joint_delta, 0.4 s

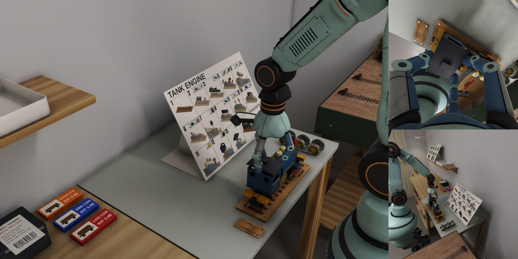R joints 27 -8 139 6 40 82, 234 -125 149, 0 -1 -100, -39 -92 1, 54, tips 0 -50 147, 23 15 147, -23 16 147. Torso joints 243. Base. Camera 191 708 744, 24 -82 -52, -96 -26 -3

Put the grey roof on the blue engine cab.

R497510506497484504485t500511499i499493499m501493499 B500500500
